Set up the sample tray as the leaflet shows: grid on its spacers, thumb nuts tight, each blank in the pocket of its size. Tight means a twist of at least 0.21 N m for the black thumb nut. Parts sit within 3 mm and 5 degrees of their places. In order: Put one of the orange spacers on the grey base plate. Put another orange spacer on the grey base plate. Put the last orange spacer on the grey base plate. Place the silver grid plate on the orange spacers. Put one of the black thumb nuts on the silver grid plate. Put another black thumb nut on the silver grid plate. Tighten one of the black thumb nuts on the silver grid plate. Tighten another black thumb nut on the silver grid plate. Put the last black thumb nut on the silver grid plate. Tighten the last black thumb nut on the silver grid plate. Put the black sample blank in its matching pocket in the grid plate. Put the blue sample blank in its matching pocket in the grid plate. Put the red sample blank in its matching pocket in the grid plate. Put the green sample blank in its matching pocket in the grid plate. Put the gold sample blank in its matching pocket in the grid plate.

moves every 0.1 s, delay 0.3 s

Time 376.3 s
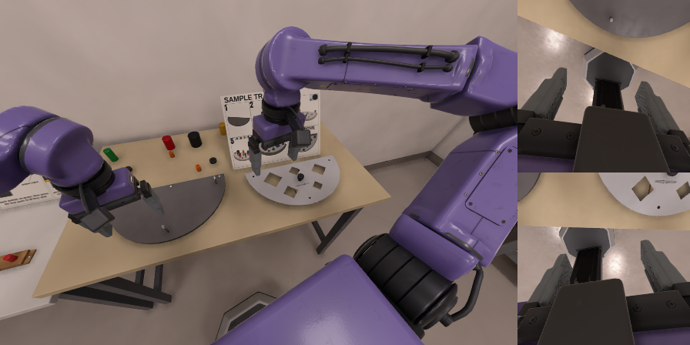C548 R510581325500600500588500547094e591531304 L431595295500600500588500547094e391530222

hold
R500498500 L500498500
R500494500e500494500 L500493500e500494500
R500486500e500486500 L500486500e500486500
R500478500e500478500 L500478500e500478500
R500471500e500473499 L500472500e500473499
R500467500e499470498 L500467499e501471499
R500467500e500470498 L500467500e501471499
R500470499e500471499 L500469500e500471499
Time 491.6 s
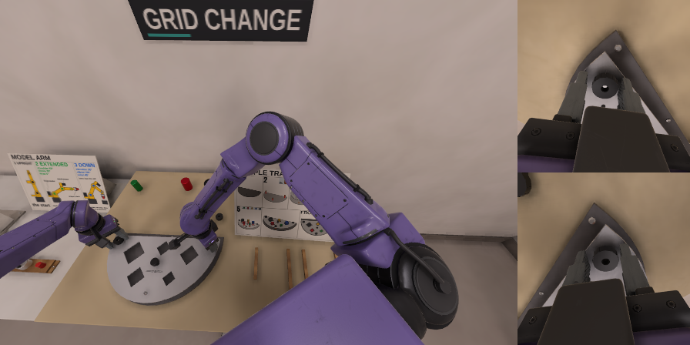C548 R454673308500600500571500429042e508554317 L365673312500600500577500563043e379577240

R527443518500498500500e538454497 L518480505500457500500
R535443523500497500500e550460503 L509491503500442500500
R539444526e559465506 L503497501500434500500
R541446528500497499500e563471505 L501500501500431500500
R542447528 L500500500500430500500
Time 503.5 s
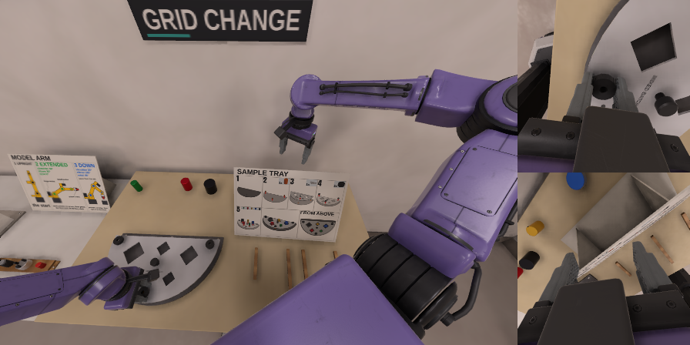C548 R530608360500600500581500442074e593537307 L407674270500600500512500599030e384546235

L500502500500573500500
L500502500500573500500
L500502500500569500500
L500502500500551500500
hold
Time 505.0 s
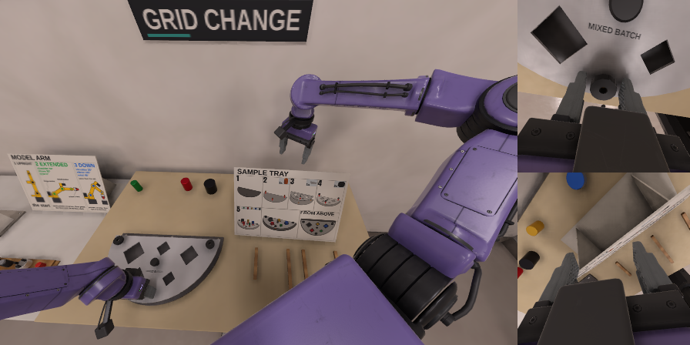C548 R530608360500600500581499442074e594537307 L407674270500600500599500514042e388543239

L500500500500428500500
L500499500500428500500
L500499500500428500500
L500499500500428500500
L500500500500428500500
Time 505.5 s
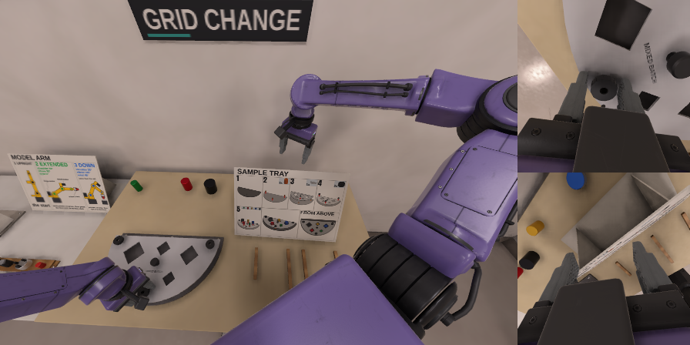C548 R530608360500600500581499442074e594537307 L408674270500600500542500591042e385546236

L500500500500428500500
L500500500500428500500e491509489
L500500500500428500500
L500500500500429500500
L500500499500428500500
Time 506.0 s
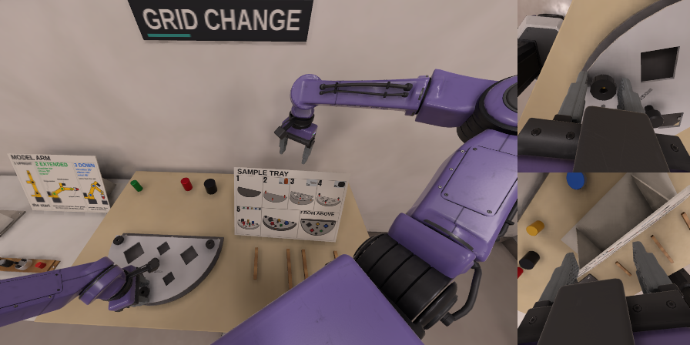C548 R530608360500600500581499442074e594537308 L408674270500600499445501584042e381550231

L500500500500428500500
L500499500500428500500
L500499500500428500500
L500500500500429500500
L500500500500429501500
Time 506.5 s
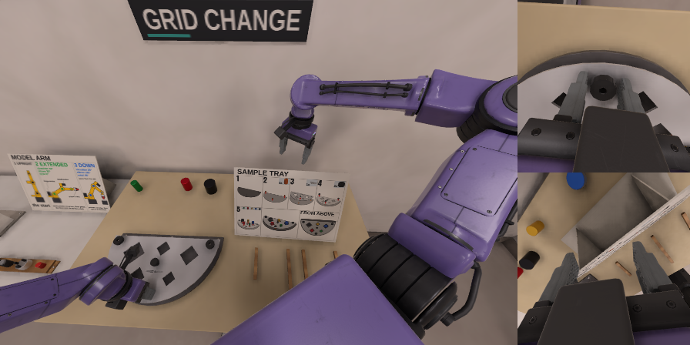C548 R530608360500600500581499442074e594537308 L408674270501600500400501498042e377555225

L500500500499428500500
L500500499499428500500
L500500499500428500500
L500499500500428500500e496513489
L500499500500428500500
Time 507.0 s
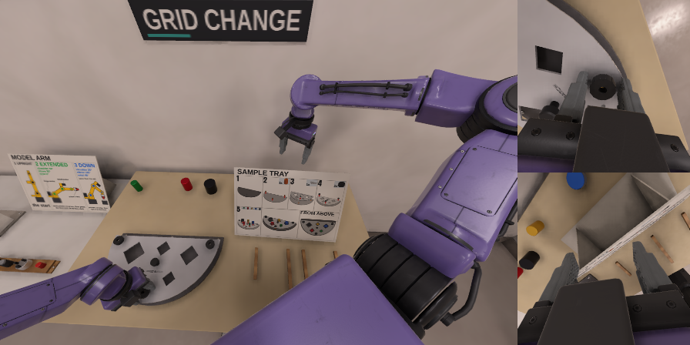C548 R530608360500600500581499442074e594537308 L408674270500600500448500415042e373561219

L500499500500428500500
L500500500500432500500
L500500500500451500500
L500500500500473500500
hold
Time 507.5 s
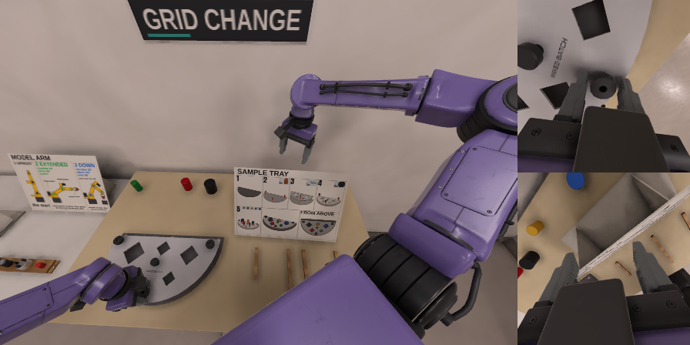C548 R530608360500600500581499442074e594537307 L408673270500600500544500410042e371567214

L500500500
hold
L500500500500500500500
hold
L500500500500512500460
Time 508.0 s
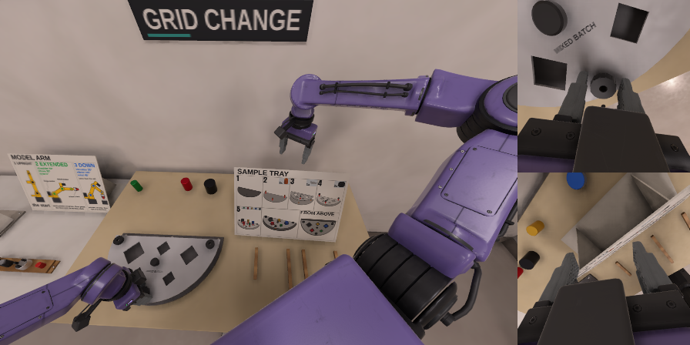C548 R530608360500600500581499442074e594537307 L408673270500600500571500430042e371568213

L500500500500533500460
L500500500500554500469
L500500500500566500500
L500500500500571500500
L500500500500572500500
L500500499500572500500
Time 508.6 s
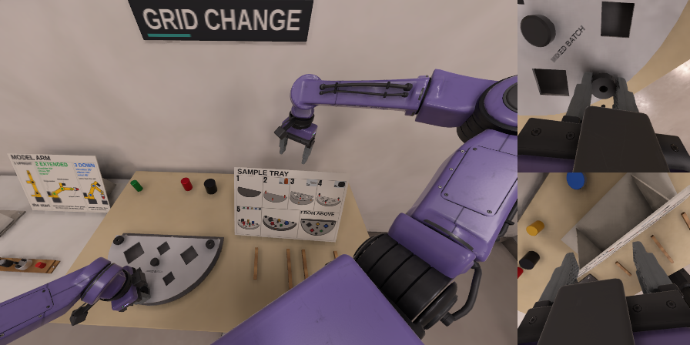C548 R530608360500600500581499442074e594537308 L408673270500600500541500409031e372566215

L501500499500572500500
L501500499500572500500e508482516
L501500499500572500500
L500500499500572500500
L500500499500572500500
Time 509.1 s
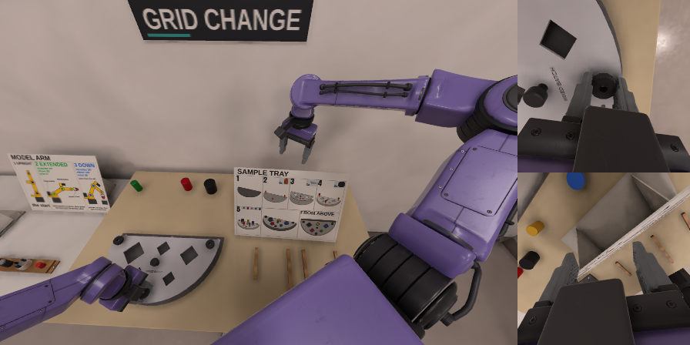C548 R530608360500600500581499442074e594537307 L407673270500600500454500411031e373561219

L500500499500571500500
L500500499500572500500
L500500498500572500500
L500500498500572500500
L500500498500572500500
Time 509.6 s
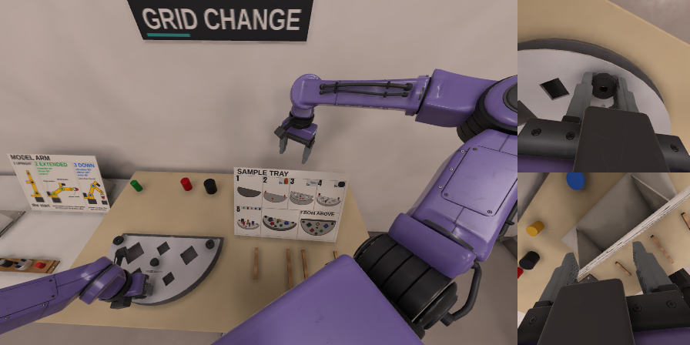C548 R530608360500600500581499442074e594537307 L407673270500600500400500492031e377554225

L499500499500571500500
L499500499500572500500e512488515
L499500499500572500500
L499500499500572500500
L499501499500572500500
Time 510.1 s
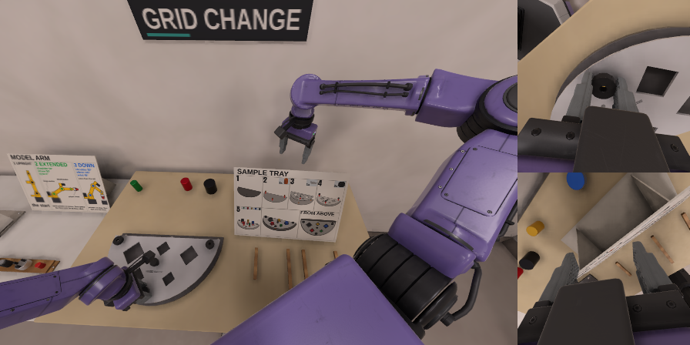C548 R530608360500600500581499442074e594537307 L408673270500600500448500585031e382548231

L499501499500571500500
L499501499500572500500
L499501499500572500500
L499501500500572500500
L499501500500572500500
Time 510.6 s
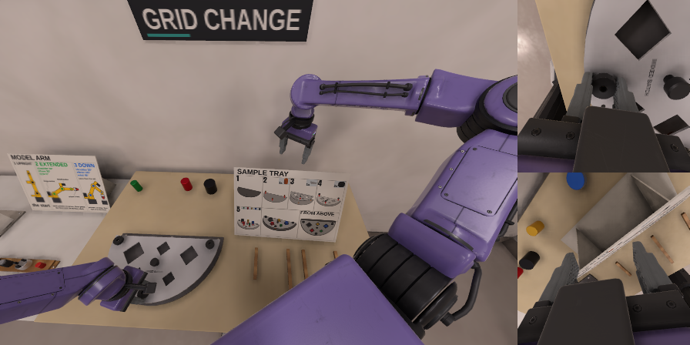C548 R530608360500600500581499442074e594537307 L408673270500600500535500594031e385545235

L499501500500572500500e509495509
L500501500500560500500
L500501500500538500500
hold
hold
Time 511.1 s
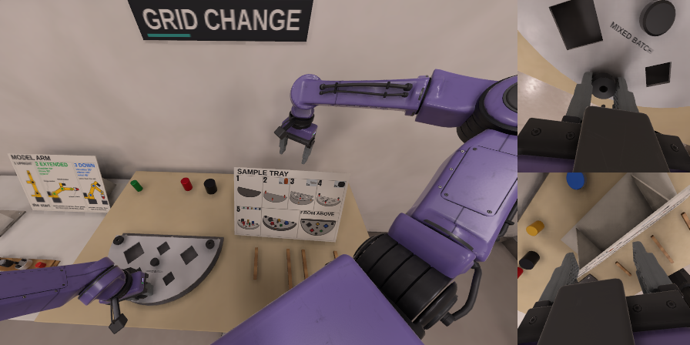C548 R530608360500600500581499442074e594537308 L407673270500600500599500511031e389542240

hold
L500500500500500500500
hold
hold
L500500500500478500515
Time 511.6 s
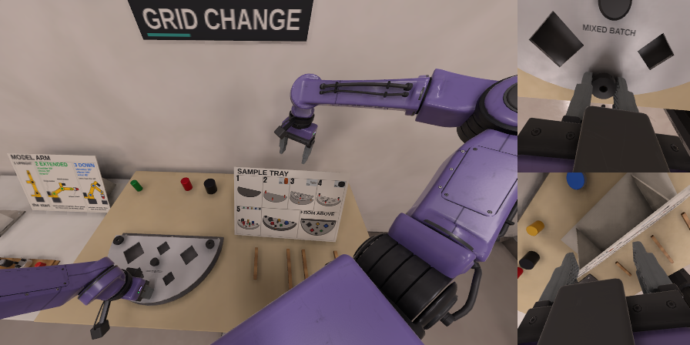C548 R530608360500600500581499442074e594537307 L407673270500600500599500487031e389542240

L500500500500455500512
L500500500500436500500
L500500500500430500500
L500500500500429500500
L500500500500428500500e493505494
L500500500500428500500
L500500500500428500500
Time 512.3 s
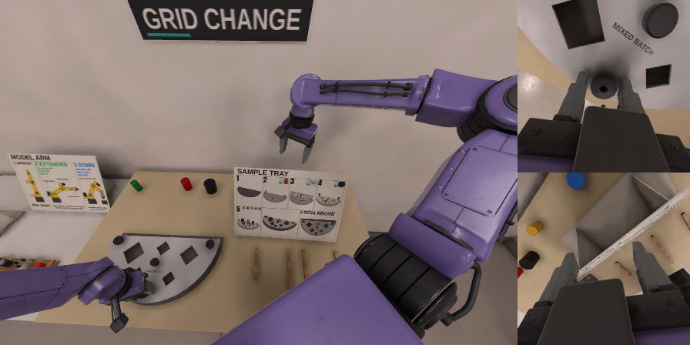C548 R530608360500600500581499442074e594537307 L408673270500600500586500551043e387544237

L500501500500428500500
L500500500500428500500
L500500500500428500500
L500500500500428500500
L500500500500429500500e491509489
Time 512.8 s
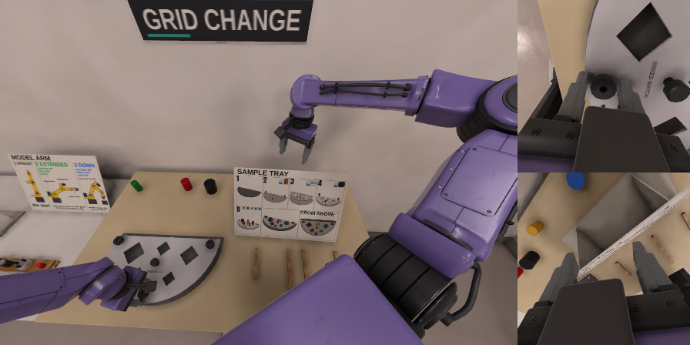C548 R530608360500600500581499442074e594537307 L408674270500600499502501600043e383547234

L500500500500429500500
L500500500500429500500
L500500500500428500500
L500500500500428500500
L500500500500428501500
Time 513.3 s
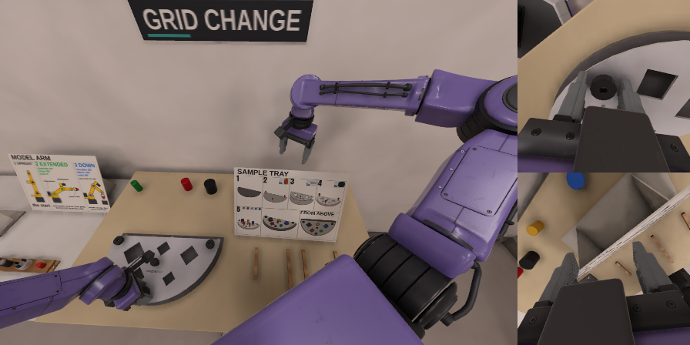C548 R530608360500600500581499442074e594537308 L408674270500600500417501556043e379551229

L500500500500428501500
L500500499500428500500
L500500500500428500500
L500500499500428500500
L500500500500428500500e494514487
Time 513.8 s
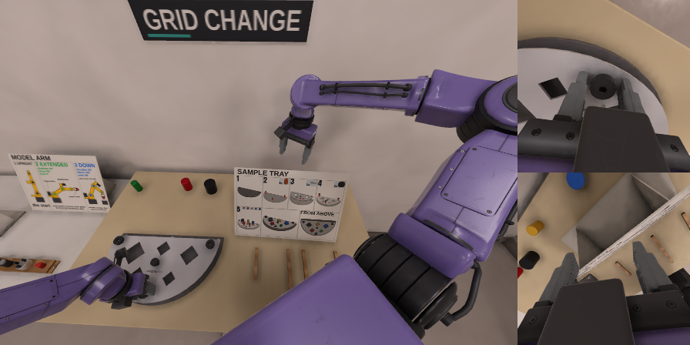C548 R530608360500600500581499442074e594538308 L408674270500600500409500460043e375557223

L500500500500428500500
L500500500500429500500
R500500500 L500500500500429500500
L500500500500428500500
L499500500500432500500
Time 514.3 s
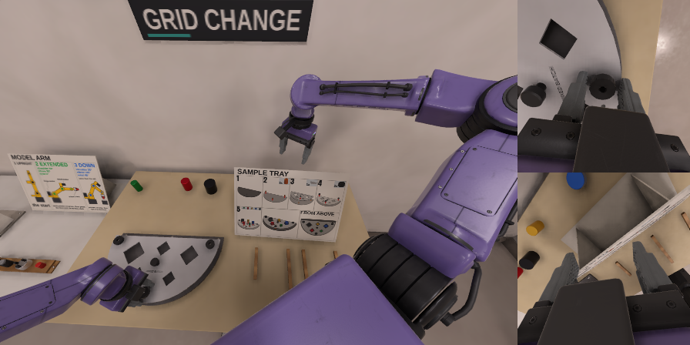C548 R530608360500600500581499442074e594537308 L408674270500600500476500403043e373562218

L499500500500450500500
hold
hold
L501500500500498500500
hold
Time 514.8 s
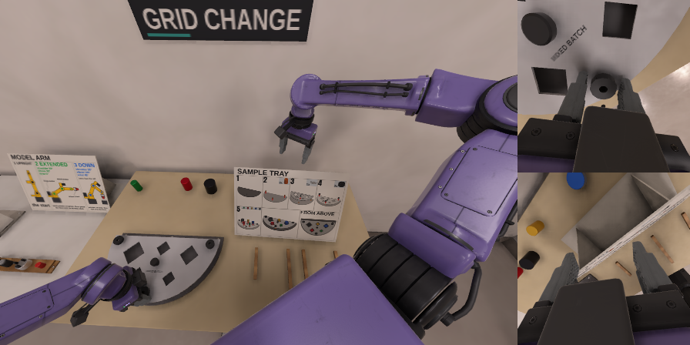C548 R530608360500600500581499442074e594537308 L408673270500600500568500427043e371568213

hold
hold
L500500500500522500460
L500500500500545500460
L500499500500564500460
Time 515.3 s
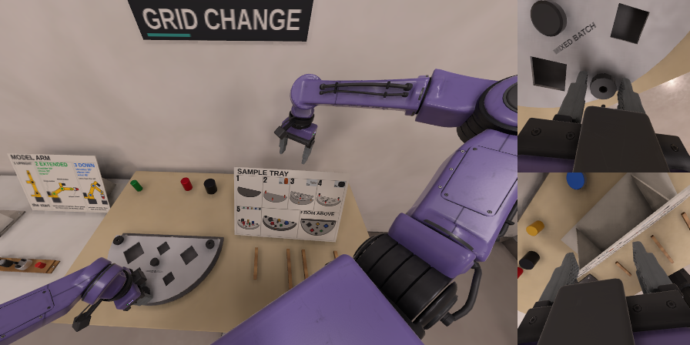C548 R530608360500600500581499442074e594537307 L408674270500600500571500430043e371569213

L500499500500570500500e505482514
L500499500500571500500
L501499499500572500500
L501499499500572500500
L501499499500572500500
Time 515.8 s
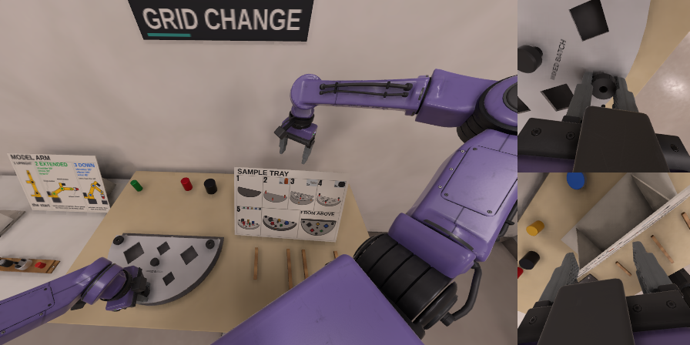C548 R530608360500600500581499442074e594537307 L408674270500600500503500400030e373564217

L501499499500572500500
L501499499500572500500
L500499499500572500500
L500499499500572500500
L500499499500572500500
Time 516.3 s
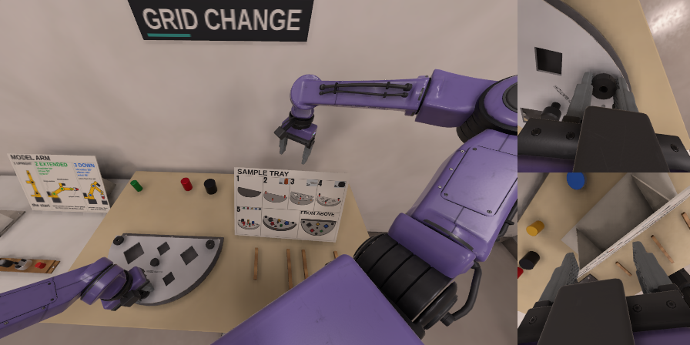C548 R530608360500600500581499442074e594537307 L408674270500600500423500436030e375558221

L500499498500571500500
L500499498500571500500e511484514
L500499498500571500500
L500499498500572500500
L499499499500572500500
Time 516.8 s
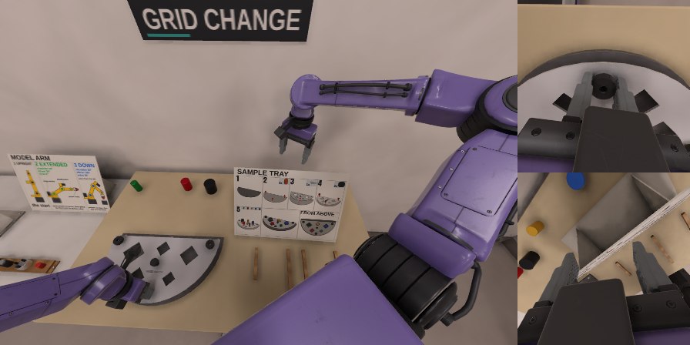C548 R530608360500600500581499442074e594537307 L408674270500600500408500540030e379552228

L499499499500572500500
L499499499500572500500
L499499499500572500500
L499499499500572501500
L499499499500572501500
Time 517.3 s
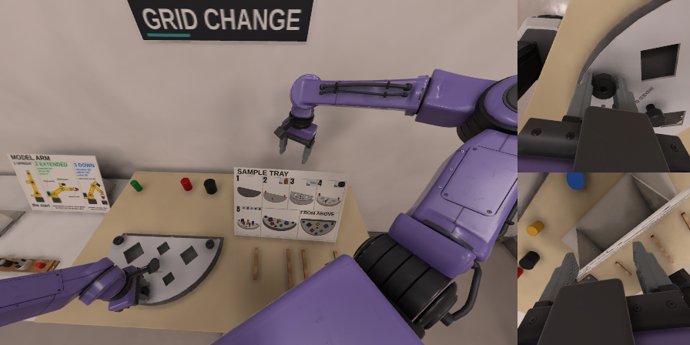C548 R530608360500600500581499442074e594537307 L408674270501600500485500599030e383547234

L499499499500572501500e511491511
L499499500500572500500
L499499500500572500500
L499499500500572500500
L499499500501568500500e507494506
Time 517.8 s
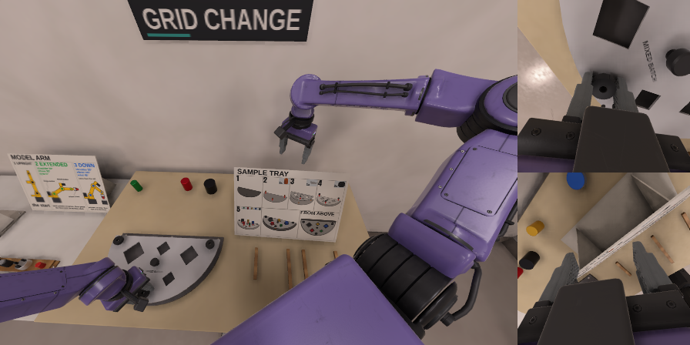C548 R530608360500600500581499442074e594537307 L408674270500600500576500565030e387544238

L500499500501549500500
L500499500501528500500
hold
L500499500500503500500
hold
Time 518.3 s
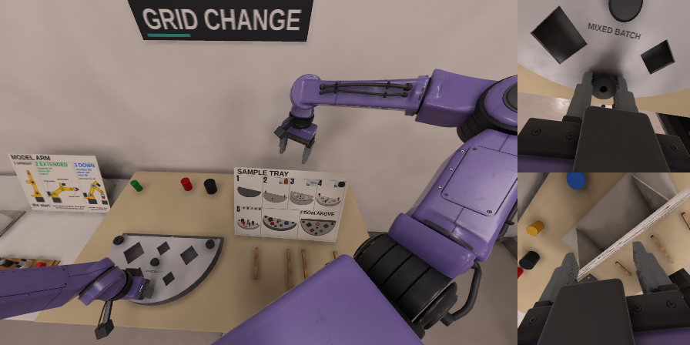C548 R530608360500600500581499442074e594537307 L407674270500600500599500490030e389542240

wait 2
L500499500500477500514
L500498500500455500512
L500499500500436500500
L500499500500430500500e494504494
L500500500500429500500
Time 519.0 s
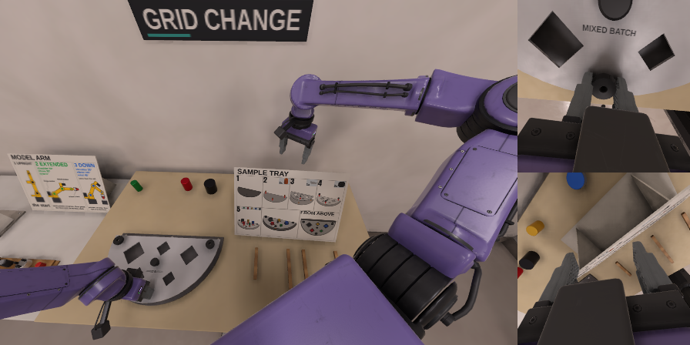C548 R530608360500600500581499442074e594537308 L408674270500600500600500491032e389542240

L500500500500428500500
L500500499500428500500e492506492
L500500499500428499500
L500500500500429500500
L500500500500428500500
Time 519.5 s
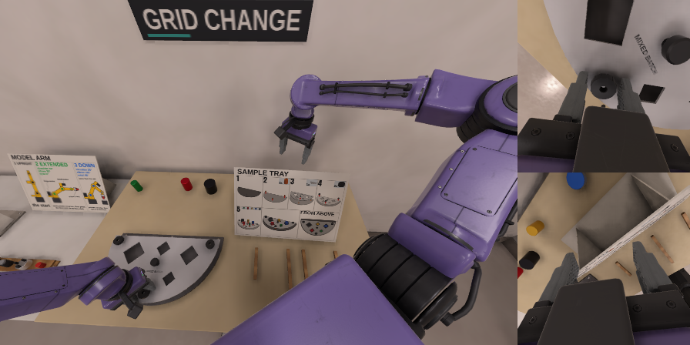C548 R530608360500600500581499442074e594537308 L407674270500600500559500581042e386545237

L500500500500428500500e492508490
L500500500500428500500
L501500500500429500500
L500500500500429500500
L500500500500428500500
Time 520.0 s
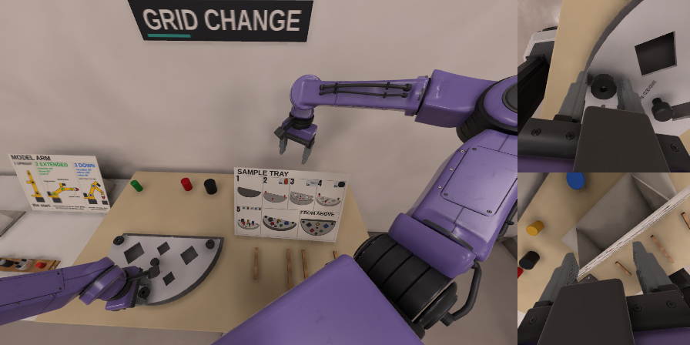C548 R530608360500600500581499442074e594538308 L408674270500600499463501593042e382548233

L500500500500428500500
L500500500500428500500
L500500500500428500500
L500500500500428501500
L500500500500428501500
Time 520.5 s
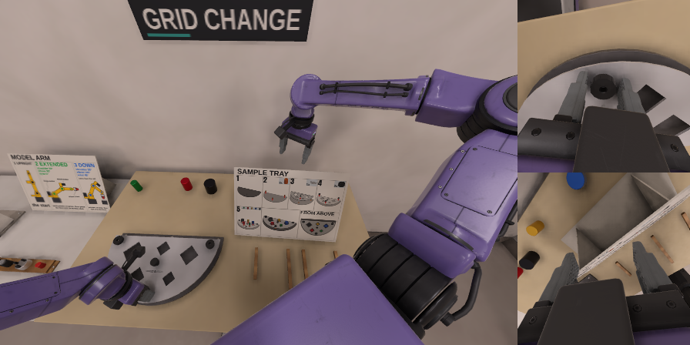C548 R530608360500600500581499442074e594537307 L408673270500600499402501519042e378553227

L500500499500428500500e493514487
L500500500500428500500
L500500500500429500500
L500500500500429500500
L499500500500429500500
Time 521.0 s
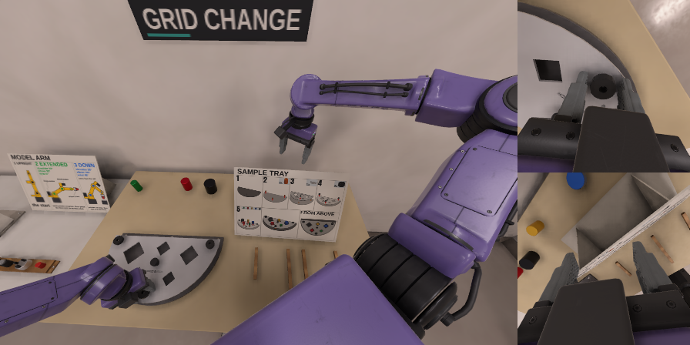C548 R530608360500600500581499442074e594537307 L408673270500600500432500427042e374559221

L500500500500428500500
L500500499500428500500
L500500500500432500500
L500500500500450500500
L500500500
